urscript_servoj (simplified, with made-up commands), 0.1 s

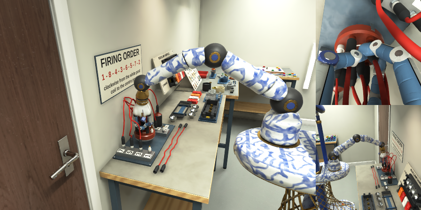R joints -8 52 0 66 -12 56 17, 679 41 128, 14 -16 -98, 99 -3 14, 11, tips 0 -8 141, 9 -12 138, 8 16 138. Torso joints 579. Base. Camera 271 895 623, 32 -87 -37, -94 -34 -3
servoj([-0.1356, 0.9152, 0.0036, 1.1526, -0.2181, 0.9706, 0.2953])
rq_move(235)
set_thumb([0.000, -0.008, 0.141])
set_index([0.009, -0.012, 0.138])
set_middle([0.008, 0.016, 0.138])
set_torso([0.579])
set_base([0.000, 0.000, 0.0000])

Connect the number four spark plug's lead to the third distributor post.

servoj([-0.1339, 0.9255, 0.0062, 1.1461, -0.2157, 0.9637, 0.2931])
rq_move(218)
set_thumb([0.000, 0.011, 0.129])
set_index([-0.019, -0.011, 0.120])
set_middle([0.020, -0.012, 0.118])
set_base([0.000, 0.000, 0.0002])
